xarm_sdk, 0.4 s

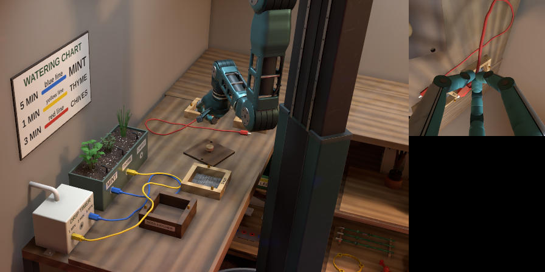R 61 -368 115, -1 -72 -69, 3 -69 72, 1, tips 0 -13 154, 6 3 153, -6 3 153. Base. Camera 837 1218 1042, -38 -78 -50, -91 41 6
arm.set_servo_cartesian([61.4, -367.7, 114.7, 133.8, 1.7, 0.6])
arm.set_gripper_position(3)
arm.move_thumb(0.0, -12.5, 153.6)
arm.move_index(5.7, 3.3, 152.7)
arm.move_middle(-5.7, 3.3, 153.3)
base.move(0.0, 0.0, 0.0)

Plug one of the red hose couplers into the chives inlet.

arm.set_servo_cartesian([113.2, -360.0, 117.5, 139.2, 22.4, 20.2])
arm.set_gripper_position(37)
arm.move_thumb(0.0, 3.5, 145.7)
arm.move_index(-10.3, -6.7, 141.7)
arm.move_middle(11.3, -6.7, 141.3)
base.move(0.1, 0.0, 0.0)
